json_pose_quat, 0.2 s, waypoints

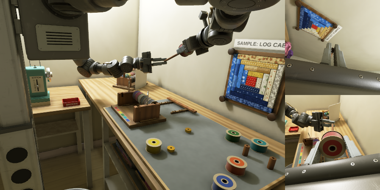R 530 -209 1167, 24 91 -34, 96 -16 24, 57. L 582 -9 1091, 79 -60 14, 9 33 94, 8. Base. Camera -32 -771 1206, 51 80 -31, 85 -52 4
{"right": {"position": [0.530, -0.209, 1.167], "rotation": [0.289, -0.577, -0.581, -0.495], "gripper": 0.057}, "left": {"position": [0.582, -0.009, 1.091], "rotation": [0.721, 0.535, 0.380, 0.223], "gripper": 0.008}, "base": [0.000, 0.000, 0.000]}

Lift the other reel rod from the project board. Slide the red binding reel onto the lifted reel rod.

{"right": {"position": [0.534, -0.194, 1.162], "rotation": [0.286, -0.580, -0.579, -0.496], "gripper": 0.046}, "left": {"position": [0.582, -0.009, 1.092], "gripper": 0.000}}
